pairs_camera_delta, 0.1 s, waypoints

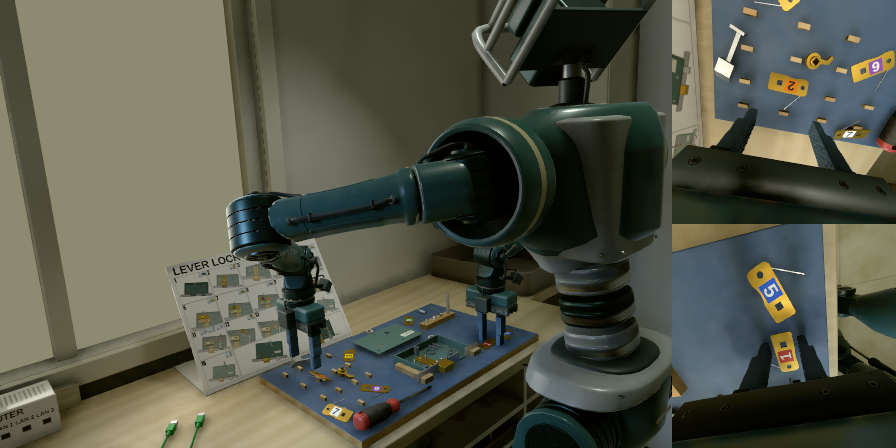R 375 274 1191, 7 98 18, 67 9 -74, 35. L -66 279 1040, 7 98 19, 63 10 -77, 69. Base. Camera 550, -7 -98 -19

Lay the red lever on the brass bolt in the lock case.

R: position x=+0 y=+2 z=+1 rotation rx=+0.1 ry=-0.3 rz=-0.2 | L: position x=+1 y=+0 z=+0 | base forward=+0 left=+0 turn_left=+0.0
